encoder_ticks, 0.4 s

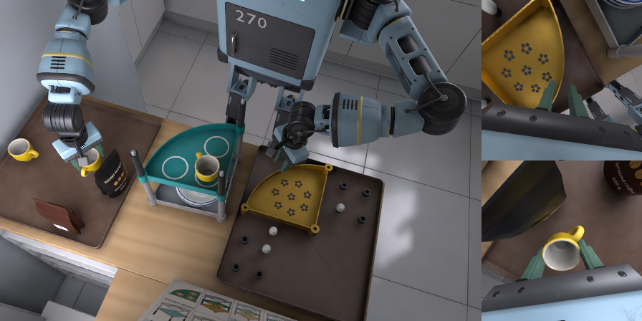R joints 99 35 -116 59 105 -70 -40, 571 -344 952, 0 0 -100, 88 -48 0, 60. L joints 96 44 -111 122 72 -67 40, 362 167 942, 11 -7 -99, -66 -75 -2, 26. Torso joints 520. Base. Camera 912 201 1931, -46 -13 -88, -37 93 5
3173,2447,723,2722,3246,1253,1588,60,3141,2551,786,3438,2869,1284,2507,26,520,0,0,2048

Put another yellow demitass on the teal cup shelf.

3300,2491,706,2878,3262,1193,1864,50,3142,2551,786,3439,2869,1283,2508,26,520,0,0,2048
